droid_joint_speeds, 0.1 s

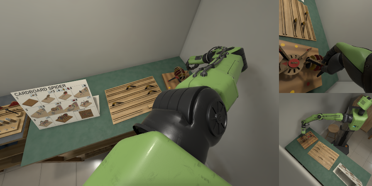R joints -49 75 30 55 56, 157 -765 192, 5 -26 -96, 98 20 0, 2, tips 15 37 125, 23 54 125, 6 52 125, -10 43 56. Torso joints 853. Base. Head -52 58. Camera 93 -55 793, 33 -42 -85, -79 -62 0

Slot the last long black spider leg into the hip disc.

[0.13, -0.24, 0.10, -0.45, -0.22, 1.00, 0.000, 0.000, 0.000, 0.000, 0.000, 0.000, 0.000, 0.000, 0.000, 0.000, 0.000, 0.000, 0.001, 0.000, 0.000, 0.00, 0.00, 0.00]
